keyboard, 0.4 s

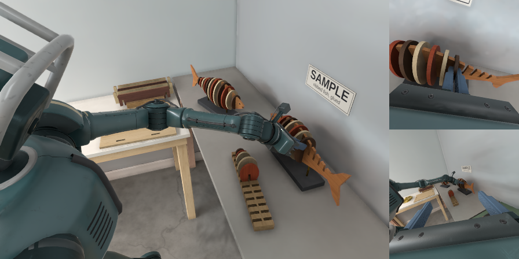R 130 364 18, 15 8 98, 99 2 -16, 110. L 290 548 614, 80 56 21, 26 0 -97, 6. Base. Camera 681, -5 60 80, 100 8 0

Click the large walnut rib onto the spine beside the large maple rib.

L> f13 k1 j1 x6
